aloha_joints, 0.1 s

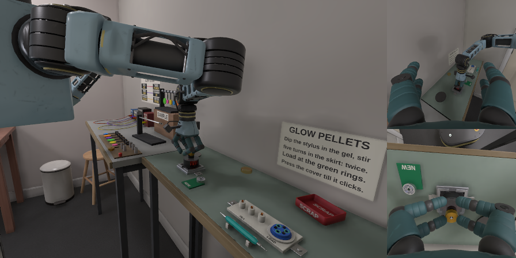R joints 81 47 -97 106 -100 78 162, 447 -175 58, 0 0 -100, 20 98 0, 12, tips 19 -14 109, 19 14 108, -19 16 108, -19 -16 108. L joints 26 37 -2 124 -76 67 -122, 442 93 381, 25 -96 -12, -97 -25 -4, 112, tips 19 66 131, 19 -66 131, -19 -66 131, -19 66 131. Torso joints 741. Base. Camera -57 -646 316, 73 64 -22, 66 -75 2
[0.448, 0.646, -0.039, 2.162, -1.330, 1.165, -2.131, 1.00, 0.019, 0.066, 0.131, 0.019, -0.066, 0.131, -0.019, -0.066, 0.131, -0.019, 0.066, 0.131, 1.416, 0.829, -1.698, 1.858, -1.748, 1.369, 2.827, 0.11, 0.019, -0.014, 0.109, 0.019, 0.014, 0.108, -0.019, 0.016, 0.108, -0.019, -0.016, 0.108, 0.741, 0.000, 0.000, 0.000]

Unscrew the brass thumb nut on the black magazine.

[0.454, 0.646, -0.040, 2.160, -1.330, 1.165, -2.127, 1.00, 0.019, 0.066, 0.131, 0.019, -0.066, 0.131, -0.019, -0.066, 0.131, -0.019, 0.066, 0.131, 1.447, 0.847, -1.732, 1.864, -1.729, 1.350, 2.447, 0.00, 0.019, -0.002, 0.099, 0.019, -0.004, 0.092, -0.019, -0.004, 0.092, -0.019, 0.004, 0.093, 0.740, 0.000, 0.000, 0.000]
